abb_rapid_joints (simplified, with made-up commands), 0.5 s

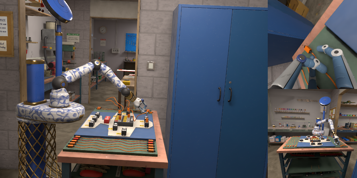R joints -66 61 -33 86 -28 -10 -118, 605 458 36, 67 36 -65, -57 -31 -76, 33, tips 0 28 102, 19 11 146, -19 11 146. Torso joints 573. Base. Camera 1236 -1592 555, -34 93 -15, 93 35 4
MoveAbsJ [-65.9,61.3,-33.1,86.4,-28.2,-10.3,-118.1], v10, fine, tool0;
g_MoveTo 32.7;
Set_thumb [0.0,28.0,102.2];
Set_index [19.5,11.3,146.3];
Set_middle [-19.3,11.4,146.2];
Set_torso [573.0];
Set_base [0.0,0.0,0.0];

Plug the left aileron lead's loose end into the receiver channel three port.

MoveAbsJ [-60.0,56.1,-24.0,84.3,-34.7,-3.1,-118.8], v80, fine, tool0;
g_MoveTo 33.0;
Set_thumb [0.0,28.0,101.5];
Set_index [19.9,11.4,146.2];
Set_middle [-19.3,11.8,146.3];
Set_base [0.0,-0.1,0.0];
